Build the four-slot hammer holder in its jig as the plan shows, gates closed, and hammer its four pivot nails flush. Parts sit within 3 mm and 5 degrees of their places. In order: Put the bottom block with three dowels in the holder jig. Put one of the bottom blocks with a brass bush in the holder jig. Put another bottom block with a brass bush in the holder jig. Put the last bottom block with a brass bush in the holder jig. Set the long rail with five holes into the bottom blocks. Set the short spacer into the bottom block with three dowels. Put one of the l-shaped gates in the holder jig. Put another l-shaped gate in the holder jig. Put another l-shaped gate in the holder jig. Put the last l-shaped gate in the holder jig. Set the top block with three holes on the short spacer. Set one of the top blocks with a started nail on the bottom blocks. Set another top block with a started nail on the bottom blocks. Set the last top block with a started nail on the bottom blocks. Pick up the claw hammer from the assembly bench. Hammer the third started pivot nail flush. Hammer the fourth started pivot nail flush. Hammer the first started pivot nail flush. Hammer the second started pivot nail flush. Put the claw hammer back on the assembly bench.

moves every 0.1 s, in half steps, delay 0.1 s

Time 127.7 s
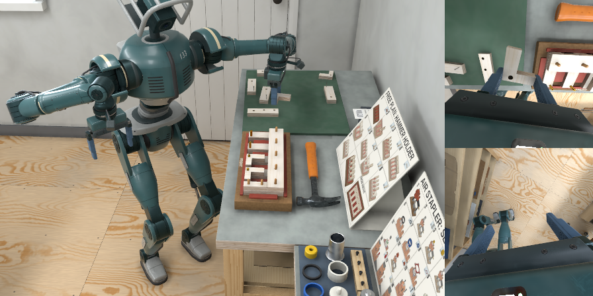C534 R407718567499600500418500443110e339687583 L543725653499600500473500404062e560698721

Re500500500 L448500401498492500500e502458400
L448502399498492500500e495454402
L448502399498492500500e486464399
L450506401498490500500
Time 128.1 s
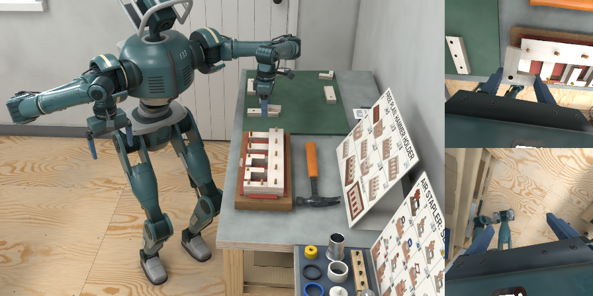C534 R407718567499600500418500443110e339687583 L532725632500600500479500402062e560690698

L450518401498490500500
L453530408498492502500
L464544430
L477552455498496500500
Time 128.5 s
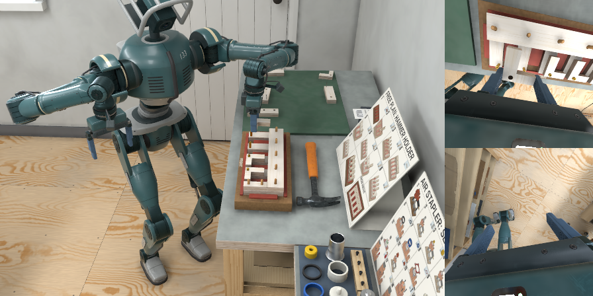C534 R407718567499600500418500443110e339687583 L521728612500600500486500401062e554689677

L491546478
L498532494
L500516500
hold
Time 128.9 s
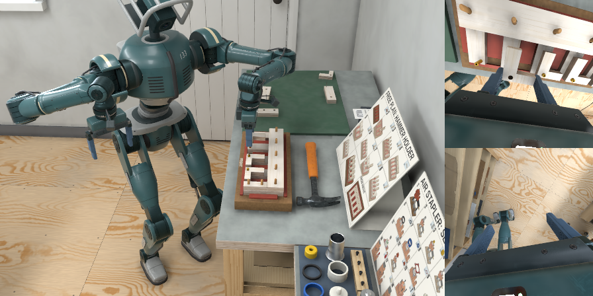C534 R407718567499600500418500443110e339687583 L518737606500600499488499401062e552693671

hold
hold
L502502502502500502500
L502504500502498504500
L502508500
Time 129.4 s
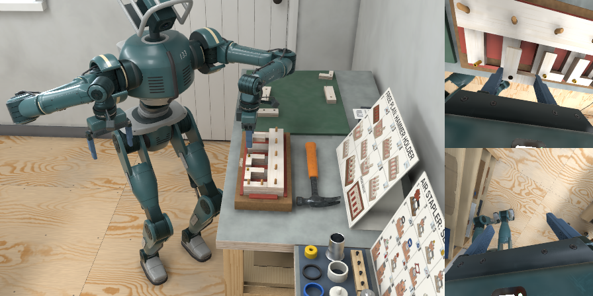C534 R407718567499600500418500443110e339687583 L518738606499600500488500401062e552693672

L500510500
L500512500
L500510500
L500510500
